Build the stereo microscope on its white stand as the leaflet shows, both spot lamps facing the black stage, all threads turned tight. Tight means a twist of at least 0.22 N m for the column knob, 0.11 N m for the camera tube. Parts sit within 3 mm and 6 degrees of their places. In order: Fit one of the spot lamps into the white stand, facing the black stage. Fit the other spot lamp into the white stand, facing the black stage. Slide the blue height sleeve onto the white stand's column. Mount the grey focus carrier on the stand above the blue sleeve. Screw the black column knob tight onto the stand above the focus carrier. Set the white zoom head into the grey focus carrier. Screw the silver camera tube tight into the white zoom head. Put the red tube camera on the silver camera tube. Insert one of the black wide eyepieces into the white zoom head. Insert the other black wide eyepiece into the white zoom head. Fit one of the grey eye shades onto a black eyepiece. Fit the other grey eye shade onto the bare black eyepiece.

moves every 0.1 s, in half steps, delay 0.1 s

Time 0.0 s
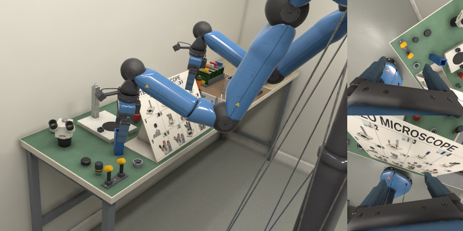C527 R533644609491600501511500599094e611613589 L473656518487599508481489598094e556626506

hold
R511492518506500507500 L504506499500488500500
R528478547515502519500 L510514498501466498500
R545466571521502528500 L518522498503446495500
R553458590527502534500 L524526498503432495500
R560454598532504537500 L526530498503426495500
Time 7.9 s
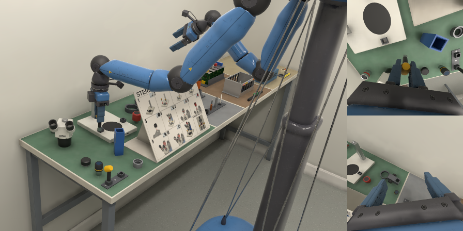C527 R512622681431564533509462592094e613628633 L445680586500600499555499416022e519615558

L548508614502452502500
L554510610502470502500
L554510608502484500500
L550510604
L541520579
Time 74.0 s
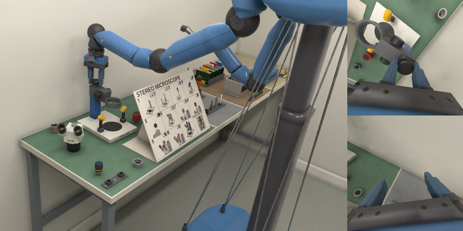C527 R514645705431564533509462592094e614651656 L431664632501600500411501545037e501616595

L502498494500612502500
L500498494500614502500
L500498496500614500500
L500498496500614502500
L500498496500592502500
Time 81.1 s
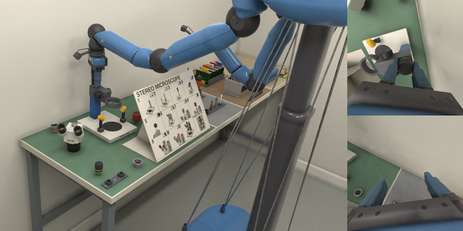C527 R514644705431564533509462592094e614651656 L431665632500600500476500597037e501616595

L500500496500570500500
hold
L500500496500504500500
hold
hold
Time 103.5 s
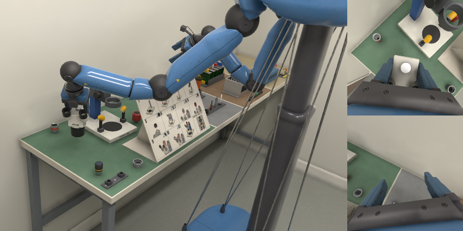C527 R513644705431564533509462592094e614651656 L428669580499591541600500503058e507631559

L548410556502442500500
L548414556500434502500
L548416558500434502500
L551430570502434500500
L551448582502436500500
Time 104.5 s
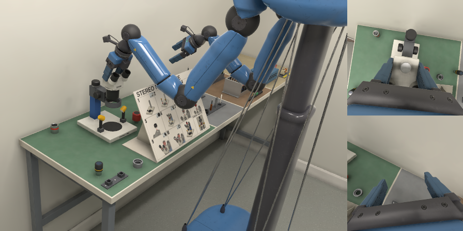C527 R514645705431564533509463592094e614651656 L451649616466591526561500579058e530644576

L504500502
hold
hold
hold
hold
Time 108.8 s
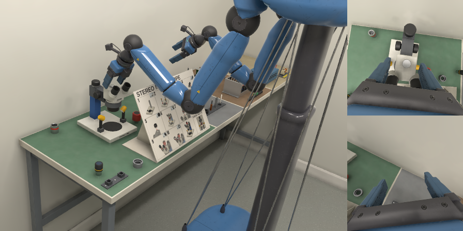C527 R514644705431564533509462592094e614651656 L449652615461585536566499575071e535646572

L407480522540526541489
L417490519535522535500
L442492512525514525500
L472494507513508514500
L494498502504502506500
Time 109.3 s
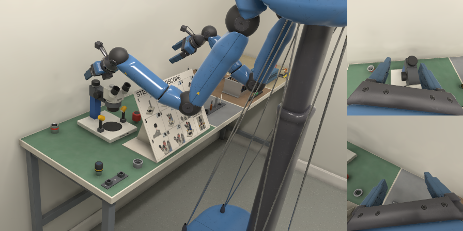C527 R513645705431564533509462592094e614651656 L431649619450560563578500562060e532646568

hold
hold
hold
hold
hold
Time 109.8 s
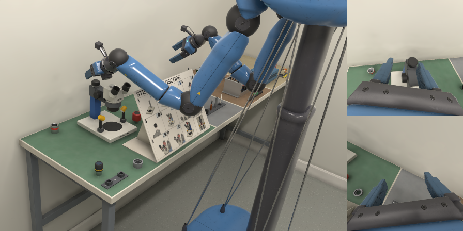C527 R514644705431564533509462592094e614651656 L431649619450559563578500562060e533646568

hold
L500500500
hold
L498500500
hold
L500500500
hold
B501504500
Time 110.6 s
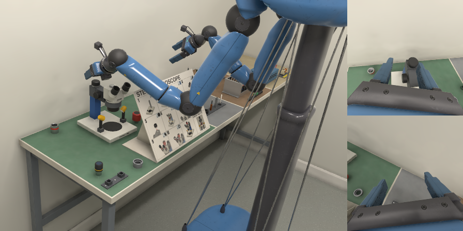C527 R514644705431564533509462592094e614651656 L431649619450559563578500562060e532646568

B504516501
B508531501
B511544501
B513551502
B514554503
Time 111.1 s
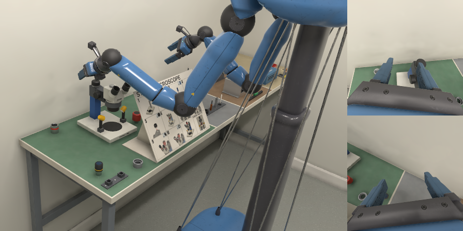C527 R503644696431564533509463592094e600651644 L420648610449559563578501563060e519646556

B513551502
B511543501
B507530501
B504515501
hold
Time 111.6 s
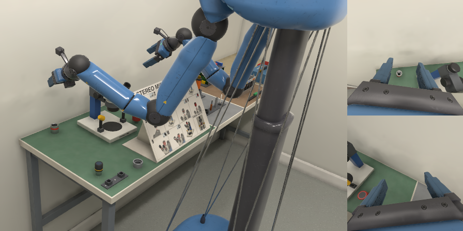C527 R481645678431565533508462592094e583651630 L399650591449559563578500563060e502646542

hold
hold
hold
hold
hold
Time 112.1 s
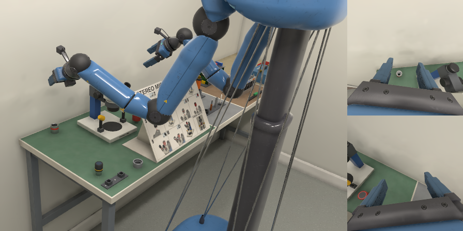C527 R483644679431564532508463592094e583651631 L401649593449559563578500563060e503646542

hold
hold
hold
hold
L500530500
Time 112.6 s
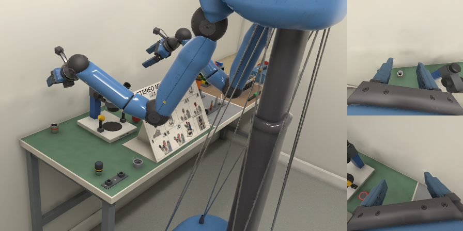C527 R482644679431564532508462592094e583651631 L400649592449559563578500563060e502646542

L500564498
L500588498
L500602498
L502606500
L502606500
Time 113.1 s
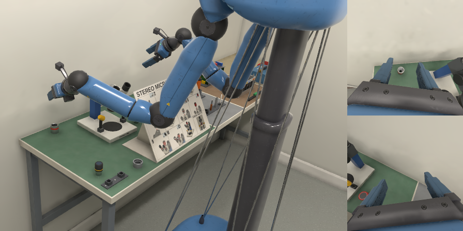C527 R482644678431564532508462592094e583651631 L400670592449559563578500563060e508648541

L502604500
L500598498
L500578498
L500554500
L502526500
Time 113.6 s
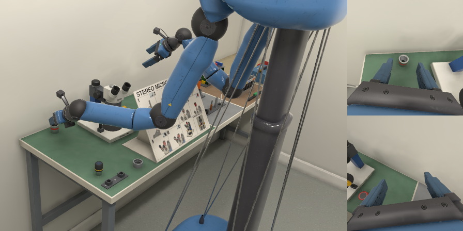C527 R482644679431564532508462592094e583651631 L400696592449559563578500563060e508648541

L502506500
hold
hold
hold
hold
hold
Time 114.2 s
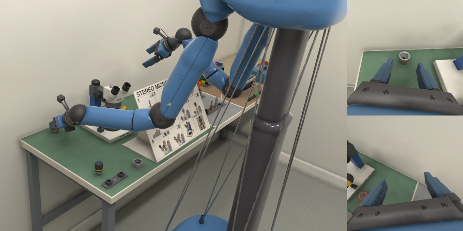C527 R482644679431564532508462592094e583651631 L400698592449559563578500563060e507648541

hold
L500500498
hold
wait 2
L486512514
L475524529
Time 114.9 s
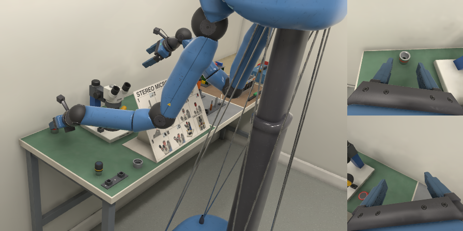C527 R482644678431564532508462592094e583651631 L399699593449559563578500563060e506647541

L473530533
L473530531
L477526527
L483520520500502500460
L490512512500502500460
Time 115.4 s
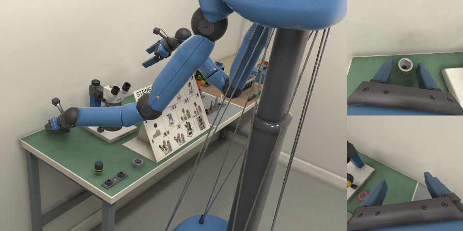C527 R482644679431564532508462592094e583651631 L392707601449559563578500563060e494642546

L496504506500500500460
hold
L500500500500500500460
L500500500500500500465
hold
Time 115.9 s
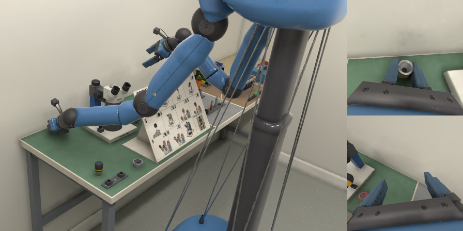C527 R482644679431564532508462592094e583651631 L392707602449559563578500562033e492641547

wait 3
L500478500
L504452500
L520428505500506500500
L540412513500514500500
L561402518500520500500
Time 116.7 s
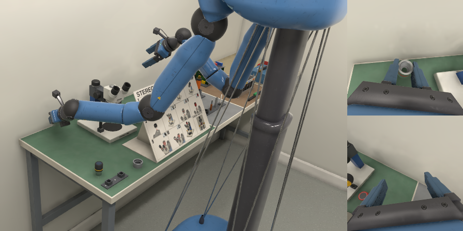C527 R482644679431564532508462592094e583651631 L396693603453559565581500559033e500645545

L575400524502524500500
L579402526502526500500
L581402526500526500500
L581402526500526500500
L581402526502526500500
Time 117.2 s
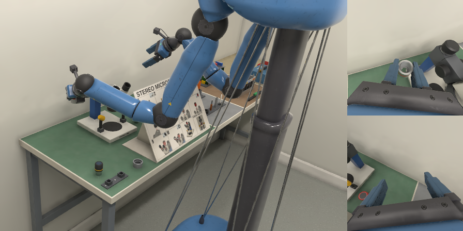C527 R482644679431564532508462592094e583651631 L417666609468559574592501539033e511649543

L583404526502526500500
L589412528502526498500
L601438531500526498500
L607468531500524500500
L587496526502518500500
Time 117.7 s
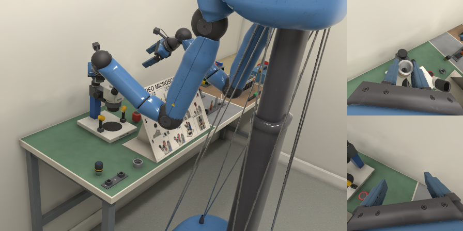C527 R482644679431564532508462592094e583651631 L443647616485559579598500518033e517650543

L558514516502514500500
L528514509
hold
hold
L500500500
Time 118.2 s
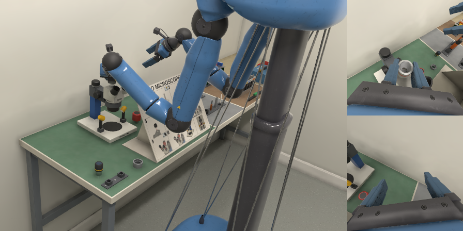C527 R482644679431564532508462592094e583651631 L451649619490559580599500512033e521651542

hold
L502504500
L502508500500500498500
L500510500
L500512500
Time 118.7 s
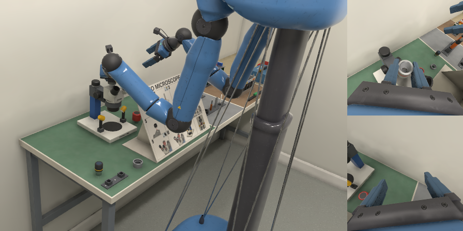C527 R482644679431564532508462592094e583651631 L451651619491559580599499512033e522651542

L500512500
L500510500
L500510500
L500508500
L500506500
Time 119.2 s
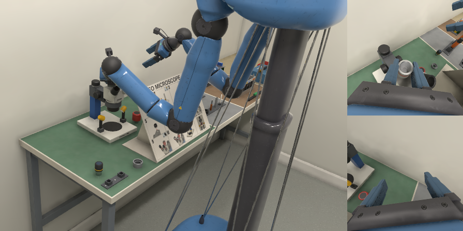C527 R482644679431564532508462592094e583651631 L451653619490558581599500512033e523651542

L500500500500500500500
hold
hold
hold
hold
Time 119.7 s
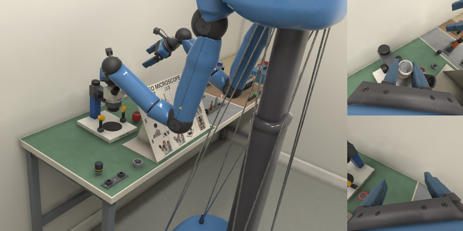C527 R482644679431564532508462592094e583651631 L451653619490558581599500512033e523651541

hold
L500500500498500500514
hold
hold
hold
hold
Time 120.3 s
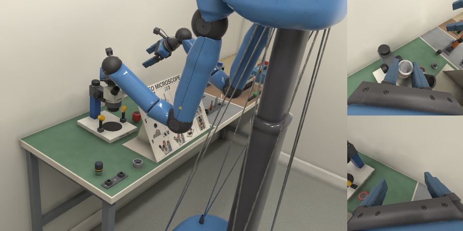C527 R482644679431564532508462592094e583651631 L451653619490559580599500512043e523651542

hold
L500498496
L501486480
L505470464
L505448462
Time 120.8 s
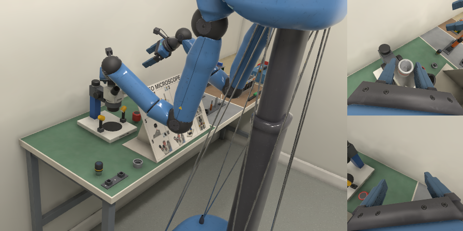C527 R482644679431564532508462592094e583651631 L451651616490559580599500512047e523651541

L505428470500500498513
L502430486
L500448496
L500472500
L500490502
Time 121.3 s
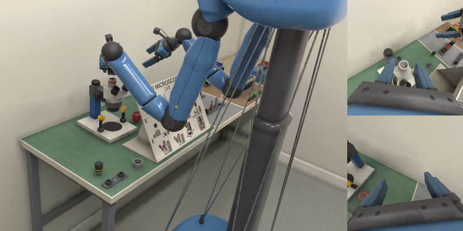C527 R482644679431564532508462592094e583651631 L452635610491559580599499512060e516650543

hold
hold
hold
hold
hold
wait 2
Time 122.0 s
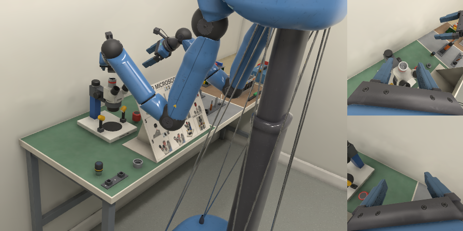C527 R482644679431564532508462592094e583651631 L452635611491559580599499512060e516650543

hold
B499499501
B498494506
B495487514
L504498502 B493479522
B490472529
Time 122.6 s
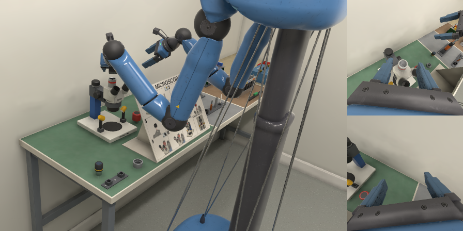C527 R482645677430564530504462592094e585651634 L454635608488559580599499516060e522650543

B488466535
B487461540
B486457544
B485454548
B485452551
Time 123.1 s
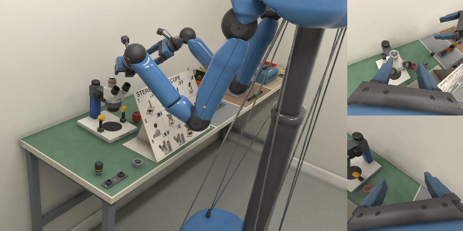C527 R485644674426564518490462592094e593651648 L469635602475559577595499531060e545650548

B485451551
B484452550
B484453549
B486455547
B487459543
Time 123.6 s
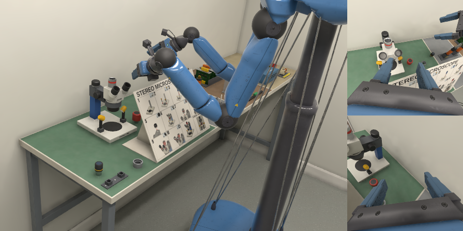C527 R488644671423564503472462588094e599651666 L486635597461559570587499549060e571650559

B488463539
B489469533
B492476526
B494483519
B496489512
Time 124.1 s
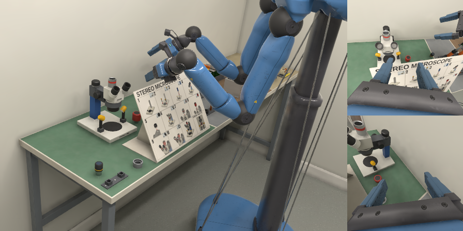C527 R490644670424564494462463585094e601651677 L497635596453559565581499559060e586650568

hold
hold
L494502499 B500500500
L465506506
L434512517496500498500
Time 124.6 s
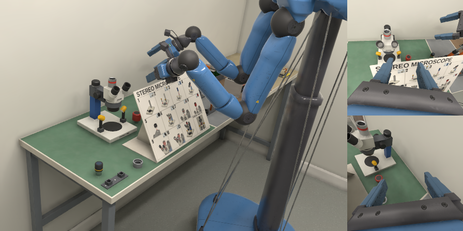C527 R490644669424564494461462584094e601651678 L494636596452559565580499560060e584650568

L408518528483494484500
L394524532470488471500
L397524535460484460500
L408520537452482454500
L426510535455484458500
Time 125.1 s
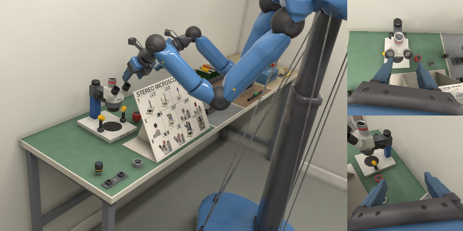C527 R489645669424564494461462584094e601651678 L468642605469586539573495568060e553635576

L444504533462486466500
L453502532466488470500
L457500529469488472500
L462500525472490476500
L468500521476492481500
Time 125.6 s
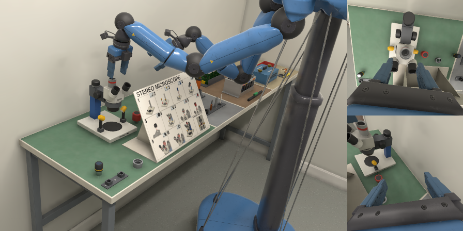C527 R490644669424564494461462584094e601651678 L454643614494600507564498577060e532609591

L478500515484494487500
L492498507
L500498500498500499500
L502498496500500500500
L501498498
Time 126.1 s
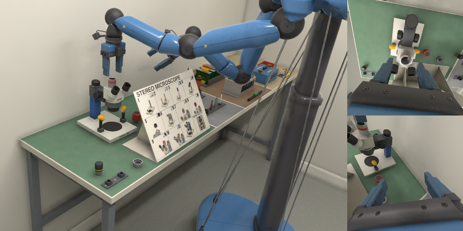C527 R490644669424564494461462584094e601651678 L451643616500600500562500578060e527598594

hold
L499504502
L500526504
L500546504
L501552503
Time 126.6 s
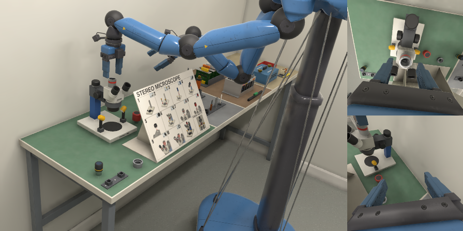C527 R490644669424564494461462584094e601651678 L451649616500600500562500579060e527600594

L502544501500500500460
L500528500500500500460
L500512500501500503460
hold
L502500501500500500460
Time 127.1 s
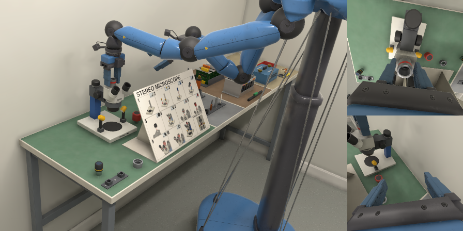C527 R490644669424564494461462584094e601651678 L451656616499600500562500579033e528602594

L500498500500500500466
L500498500500500500500
hold
hold
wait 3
L502496501
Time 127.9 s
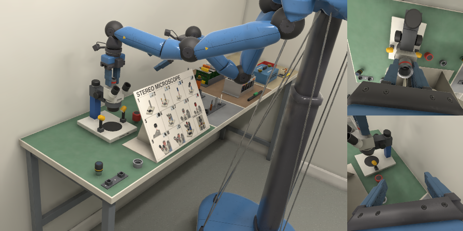C527 R490644669424564494461462584094e601651678 L451656616500600500562500579033e528601594

hold
hold
hold
L500498500500518500500
L500500500500552500500
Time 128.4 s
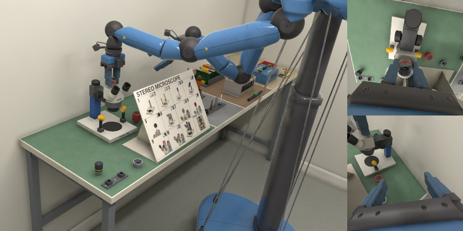C527 R490644669424564494461462584094e601651678 L451656616500600500566500575033e528601594

L500502500500576500500
L500504500500582500500
L500506500500584500500
L500508500500584500500
L500508500500582500500
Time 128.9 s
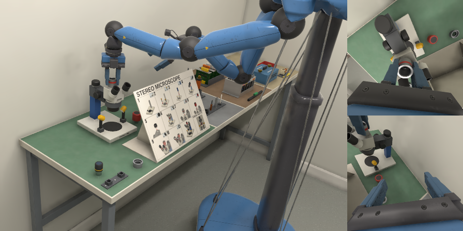C527 R490644669424564494461462584094e601651678 L451656616500600501600500508033e528601594

L500506500500582500500
L500506500500584500500
L500506500500584500500
L500506500500584500500
L498506499500582500500
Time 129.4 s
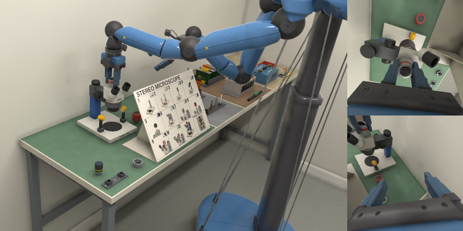C527 R490644669424564494461462584094e601651678 L451656616500600500575500434033e528601594

L498506499500582500500
L498506499500584500500
L497506501500584500500
L497504501500582500500
L497504501500582500500
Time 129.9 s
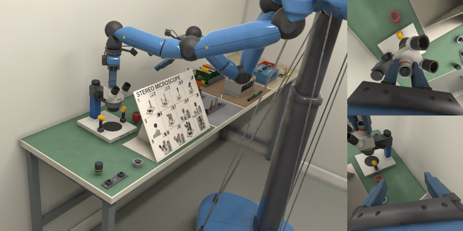C527 R490644669424564494461462584094e601651678 L452656616501600500497500400033e528600594

L497504501500584500500
L499506502500584500500
L499504502500584500500
L499504502500582500500
L499504502500582500500
